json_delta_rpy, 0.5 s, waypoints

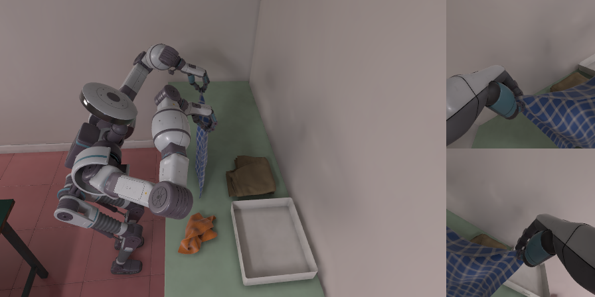R 568 -70 499, 26 0 -97, 97 1 26, 0, tips 21 53 151, 30 67 153, 6 66 153. L 570 287 482, 25 0 -97, -97 0 -25, 0, tips 21 -51 151, 29 -67 153, 6 -65 152. Base. Camera 450 -1121 1371, 14 71 -69, 99 -13 6

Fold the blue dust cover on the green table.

{"right": {"position": {"x": 27.7, "y": -14.1, "z": 37.0}, "rotation": {"roll": 0.4, "pitch": -0.2, "yaw": -0.5}, "thumb": {"thumb_x": 3.0, "thumb_y": 18.0, "thumb_z": -7.0}, "index": {"index_x": -1.0, "index_y": -12.4, "index_z": -5.0}, "middle": {"middle_x": 0.6, "middle_y": -4.0, "middle_z": -1.9}}, "left": {"position": {"x": 28.5, "y": 13.7, "z": 35.6}, "rotation": {"roll": 0.0, "pitch": -0.1, "yaw": 0.0}, "thumb": {"thumb_x": 3.2, "thumb_y": -16.8, "thumb_z": -6.9}, "index": {"index_x": 0.4, "index_y": 13.2, "index_z": -5.2}, "middle": {"middle_x": 0.4, "middle_y": 3.5, "middle_z": -1.8}}, "base": {"forward": 0.1, "left": 0.0, "turn_left": 0.0}}
